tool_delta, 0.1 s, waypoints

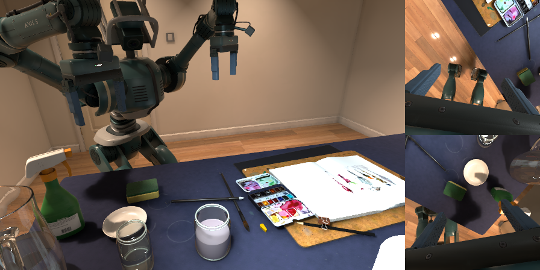R -237 156 514, 0 100 0, -55 0 -84, 100. L 73 128 828, 1 100 -1, -57 0 -82, 110. Camera 1207, -2 40 92, 100 4 0

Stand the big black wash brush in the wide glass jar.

R506498514500500501472 L504505513500499498460
